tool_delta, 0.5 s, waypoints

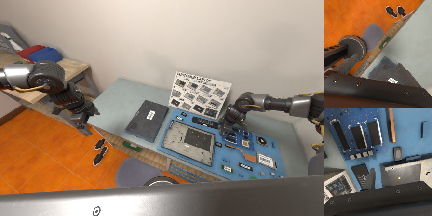R 396 677 343, 0 100 1, -37 1 -93, 16. L -365 492 297, 0 100 0, -5 0 100, 110. Base. Camera 1582, 0 78 63, 100 1 0

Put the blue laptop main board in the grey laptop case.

R608480512500500500500 L501500500
